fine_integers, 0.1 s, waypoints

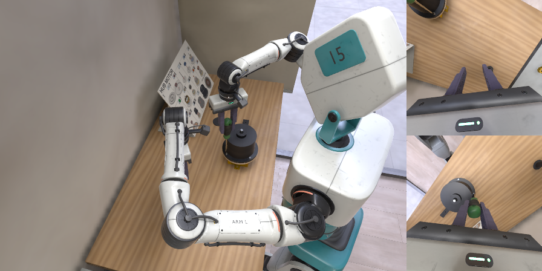R 430 -23 239, 0 0 -100, 58 82 0, 33. L 459 220 226, 0 0 -100, -77 64 0, 50. Base. Camera 54 625 1052, 40 -52 -75, -82 -57 -4
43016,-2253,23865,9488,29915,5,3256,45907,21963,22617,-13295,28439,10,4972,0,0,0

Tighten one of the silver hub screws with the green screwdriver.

42807,-2057,24104,9656,29883,86,2,45949,21911,22604,-13377,28578,-71,4972,-3,12,0
